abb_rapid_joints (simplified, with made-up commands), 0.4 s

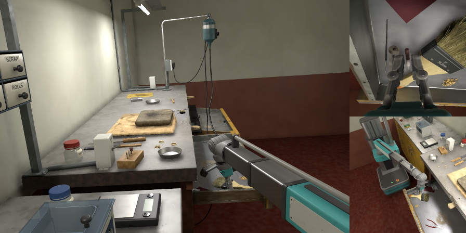R joints -18 154 154 -12 -91 96, 807 208 20, 4 -20 -98, 98 22 0, 10. Torso joints 378. Camera -307 380 605, 97 3 -24, 2 -100 -6
MoveAbsJ [-18.3,154.0,154.0,-11.7,-91.1,95.7], v10, fine, tool0;
g_MoveTo 9.8;
Set_torso [378.3];

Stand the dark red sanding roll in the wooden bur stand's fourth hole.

MoveAbsJ [-18.3,154.4,154.4,-11.8,-91.1,95.8], v30, fine, tool0;
g_MoveTo 9.9;
Set_torso [370.1];
